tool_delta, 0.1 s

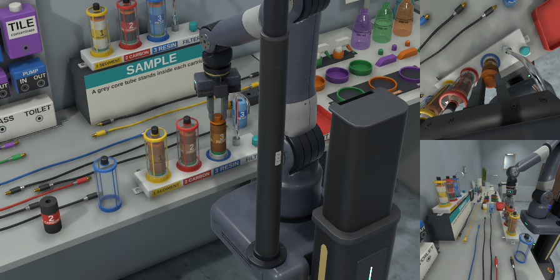R 1 993 1518, -1 100 0, 97 0 24, 22. Base. Camera 1949, -1 58 82, 100 2 0

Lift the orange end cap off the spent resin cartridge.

R500500500500500500478 B500500500
